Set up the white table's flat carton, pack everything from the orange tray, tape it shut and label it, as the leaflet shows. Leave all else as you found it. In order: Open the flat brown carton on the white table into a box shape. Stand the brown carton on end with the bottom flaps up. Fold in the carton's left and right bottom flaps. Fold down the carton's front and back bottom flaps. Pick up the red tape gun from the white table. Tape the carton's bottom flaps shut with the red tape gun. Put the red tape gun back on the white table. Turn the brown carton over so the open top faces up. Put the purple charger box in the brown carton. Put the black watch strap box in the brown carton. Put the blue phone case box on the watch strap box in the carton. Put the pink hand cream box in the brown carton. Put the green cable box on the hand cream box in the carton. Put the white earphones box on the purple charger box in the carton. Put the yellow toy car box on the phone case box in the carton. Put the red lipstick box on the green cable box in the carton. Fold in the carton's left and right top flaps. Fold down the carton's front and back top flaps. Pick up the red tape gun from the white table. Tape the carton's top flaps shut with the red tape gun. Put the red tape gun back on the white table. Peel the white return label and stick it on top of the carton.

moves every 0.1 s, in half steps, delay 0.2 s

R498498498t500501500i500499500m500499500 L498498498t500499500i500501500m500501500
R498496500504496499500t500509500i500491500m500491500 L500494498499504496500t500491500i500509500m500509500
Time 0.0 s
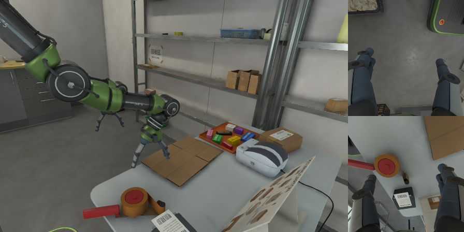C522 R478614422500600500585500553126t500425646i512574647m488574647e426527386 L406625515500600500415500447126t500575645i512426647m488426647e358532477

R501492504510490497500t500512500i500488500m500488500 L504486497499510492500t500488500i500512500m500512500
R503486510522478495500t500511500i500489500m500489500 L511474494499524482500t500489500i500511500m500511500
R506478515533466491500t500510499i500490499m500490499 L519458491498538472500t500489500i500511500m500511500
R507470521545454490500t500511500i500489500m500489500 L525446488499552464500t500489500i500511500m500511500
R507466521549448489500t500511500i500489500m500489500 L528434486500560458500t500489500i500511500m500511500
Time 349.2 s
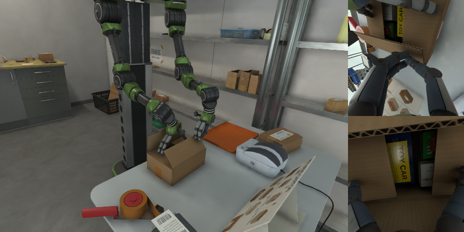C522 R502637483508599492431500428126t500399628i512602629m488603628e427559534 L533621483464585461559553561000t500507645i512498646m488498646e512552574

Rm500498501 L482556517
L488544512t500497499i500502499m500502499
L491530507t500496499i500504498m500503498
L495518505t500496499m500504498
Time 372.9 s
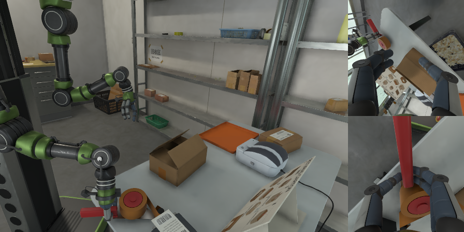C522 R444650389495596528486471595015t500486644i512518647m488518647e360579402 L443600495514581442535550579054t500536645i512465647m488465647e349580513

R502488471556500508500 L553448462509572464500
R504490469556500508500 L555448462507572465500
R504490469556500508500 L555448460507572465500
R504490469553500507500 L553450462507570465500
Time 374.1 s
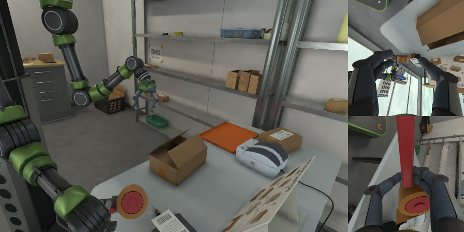C522 R447634379492543590496410542015t500485644i512518647m488517647e380572382 L464581480497585447599510511054t500536645i512465647m488465647e375579512

R515348522538554497500t500527486i500472486m500475486
R513354520540554496500
R513366520544554496500
R510386517546552498500
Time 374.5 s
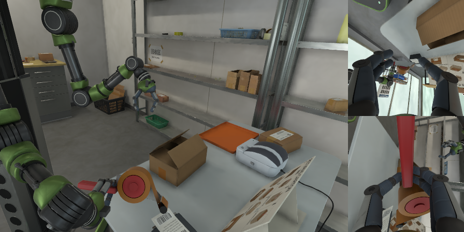C522 R450611382517525595504403525015t500485644i512518647m488517647e371575385 L464581480497585447599510511054t500536645i512465647m488465647e375579512

R510404515551552501500
R510426511553552503500i500473487m500477489
R507444509557552504500
R505460505559550504500
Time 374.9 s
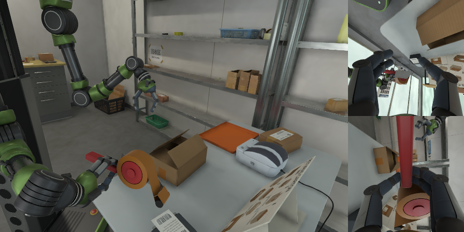C522 R453594384541506591508400503015t500484644i512517647m488516646e364577389 L464581480497585447599510511054t500536645i512465647m488465647e375579512

R502470502563548505500
R500478500566544507500
R498482498568540507500
R493484495570536508500
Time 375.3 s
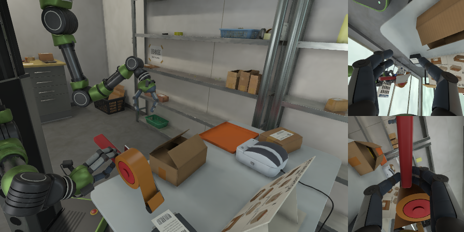C522 R455586384565481573507405469015t500484644i512517647m488516645e355579396 L464581480497585447599510511054t500536645i512465647m488465647e375579512

R491484491570534508500
R488484490572530508500
R486486490572528506500
R489488491563524505500
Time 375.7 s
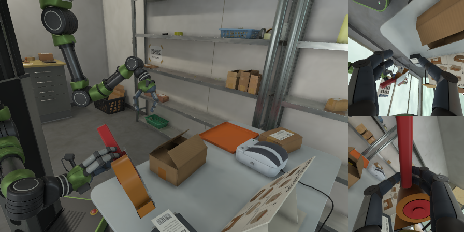C522 R455583382581460543501427432015t500484644i512517647m488516645e345580405 L464581480497585447599510511054t500536645i512465647m488465647e375579512

R489490493551518505500
R493492495533512503500
hold
hold
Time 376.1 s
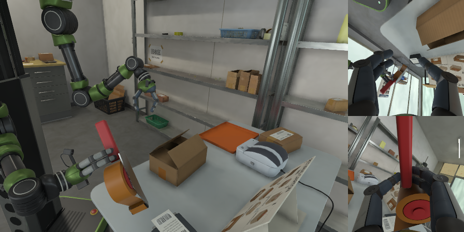C522 R453582380587453517493454411015t500484644i512517647m488516645e339580410 L464581480497585447599510511054t500536645i512465647m488465647e375579512

hold
hold
hold
hold
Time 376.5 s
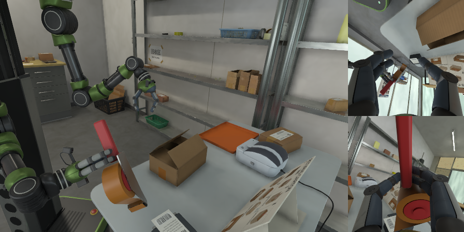C522 R453581380587453513491459409015t500484644i512517647m488516645e339579411 L464581480497585447599510511054t500536645i512465647m488465647e375579512

R496496503497500496500 L496498503
R497496505
hold
hold
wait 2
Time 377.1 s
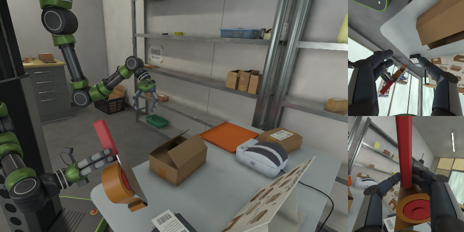C522 R453581380587452513491458410015t500484644i512517647m488516645e339579411 L464581480497585447599510511054t500536645i512465647m488465647e375579512

B500504498
B500510493
B500517488
R499494506 B499524483
B499531479
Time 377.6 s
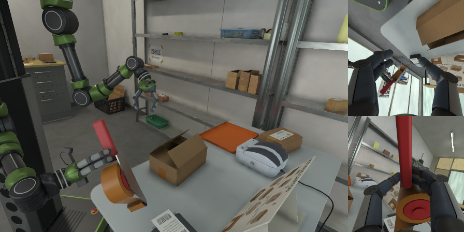C522 R452582381587452512489459410015t500484644i512517647m488516645e338579414 L464581480496585447599510509054t500536645i512465647m488465647e377579515

L497500507 B499538474
B500544470
B500550466
B500555463
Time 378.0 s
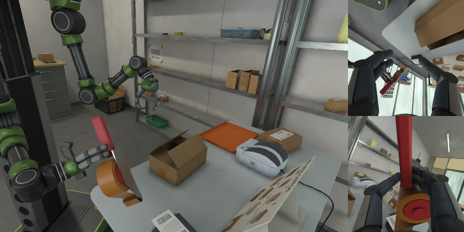C522 R447581388588452506483458411015t500484644i512517647m488516645e336579429 L467581486493585447599510502054t500536645i512465647m488465647e382579527

B500559459
B501564456
B501568453
Rt500528486i500472486m500477489 B501571451
